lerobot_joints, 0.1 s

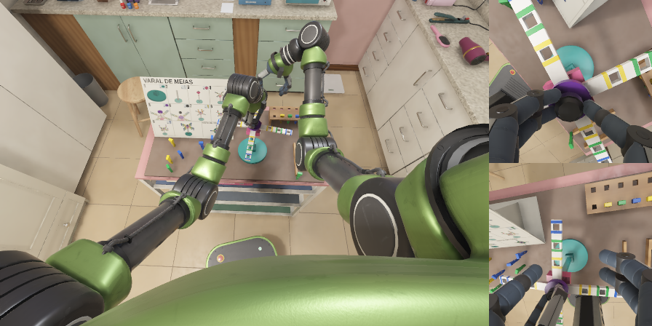R joints 13 36 84 50 -105 114, 675 -254 338, 9 13 -99, -29 -95 -15, 65, tips 0 -42 145, 12 41 147, -12 41 147. L joints -35 34 77 12 -73 162, 594 -168 262, 0 1 -100, 59 -81 -1, 25, tips 0 22 145, 12 -19 146, -12 -21 147. Torso joints 750. Base. Camera 96 -16 934, 43 -9 -90, -22 -98 0
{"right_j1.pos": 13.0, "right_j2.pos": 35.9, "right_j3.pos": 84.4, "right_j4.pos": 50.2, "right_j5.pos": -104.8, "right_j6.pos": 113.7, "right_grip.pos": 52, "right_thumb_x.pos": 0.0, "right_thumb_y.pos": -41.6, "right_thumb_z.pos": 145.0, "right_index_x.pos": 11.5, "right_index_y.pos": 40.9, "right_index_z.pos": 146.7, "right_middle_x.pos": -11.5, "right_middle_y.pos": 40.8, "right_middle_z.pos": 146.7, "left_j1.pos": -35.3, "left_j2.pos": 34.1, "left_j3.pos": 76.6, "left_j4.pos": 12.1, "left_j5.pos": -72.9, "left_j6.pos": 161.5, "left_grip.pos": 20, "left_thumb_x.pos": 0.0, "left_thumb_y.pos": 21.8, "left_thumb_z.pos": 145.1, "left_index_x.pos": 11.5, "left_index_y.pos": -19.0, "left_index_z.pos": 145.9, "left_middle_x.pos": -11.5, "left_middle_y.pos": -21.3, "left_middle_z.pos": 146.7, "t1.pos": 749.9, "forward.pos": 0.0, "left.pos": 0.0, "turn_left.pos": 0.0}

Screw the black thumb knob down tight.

{"right_j1.pos": 13.0, "right_j2.pos": 35.9, "right_j3.pos": 84.4, "right_j4.pos": 50.2, "right_j5.pos": -104.8, "right_j6.pos": 113.6, "right_grip.pos": 52, "right_thumb_x.pos": 0.0, "right_thumb_y.pos": -42.3, "right_thumb_z.pos": 145.1, "right_index_x.pos": 11.5, "right_index_y.pos": 41.5, "right_index_z.pos": 146.6, "right_middle_x.pos": -11.5, "right_middle_y.pos": 41.4, "right_middle_z.pos": 146.7, "left_j1.pos": -32.2, "left_j2.pos": 38.2, "left_j3.pos": 69.5, "left_j4.pos": 31.6, "left_j5.pos": -83.3, "left_j6.pos": 128.1, "left_grip.pos": 7, "left_thumb_x.pos": 0.0, "left_thumb_y.pos": 13.8, "left_thumb_z.pos": 142.8, "left_index_x.pos": 11.5, "left_index_y.pos": -14.0, "left_index_z.pos": 144.6, "left_middle_x.pos": -11.5, "left_middle_y.pos": -13.9, "left_middle_z.pos": 144.1, "t1.pos": 750.0, "forward.pos": -0.1, "left.pos": -0.1, "turn_left.pos": 0.0}
